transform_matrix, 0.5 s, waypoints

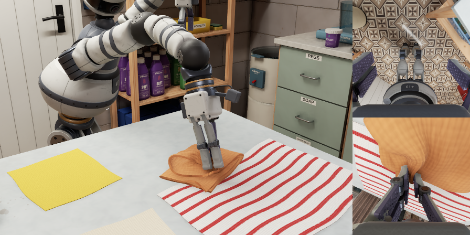R 497 -622 42, 24 -38 -89, 34 90 -28, 7. L 344 -8 196, 0 0 -100, 0 -100 0, 120. Camera 543 -1384 451, -15 91 -38, 99 16 -1
right matrix: -0.909 0.337 0.245 0.497 0.231 0.897 -0.376 -0.622 -0.346 -0.285 -0.894 0.042; gripper: 0.007
left matrix: 1.000 0.002 0.001 0.344 0.002 -1.000 -0.001 -0.008 0.001 0.001 -1.000 0.196; gripper: 0.120

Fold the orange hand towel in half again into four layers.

right matrix: -0.919 0.369 0.135 0.499 0.282 0.858 -0.430 -0.622 -0.274 -0.357 -0.893 0.055; gripper: 0.005
left matrix: 1.000 0.002 0.001 0.344 0.002 -1.000 0.000 -0.008 0.001 0.000 -1.000 0.196
